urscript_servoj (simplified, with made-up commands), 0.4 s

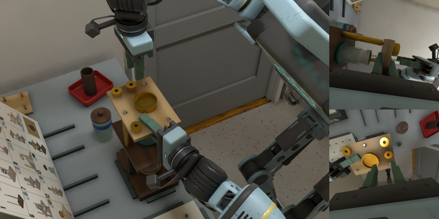R joints 159 27 -99 78 120 -103 52, 538 -156 359, 0 0 -100, 0 -100 0, 35. L joints 107 33 -74 103 119 -13 50, 559 -63 277, 24 -97 0, -1 0 100, 10. Torso joints 311. Camera 793 544 1066, -28 -59 -75, -90 43 -1
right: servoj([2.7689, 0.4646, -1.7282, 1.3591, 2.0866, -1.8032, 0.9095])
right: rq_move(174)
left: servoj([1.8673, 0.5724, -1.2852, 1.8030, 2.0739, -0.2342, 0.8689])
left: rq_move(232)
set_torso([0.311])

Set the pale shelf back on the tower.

left: servoj([1.8355, 0.5675, -1.2652, 1.8002, 2.0751, -0.2389, 0.8451])
left: rq_move(255)
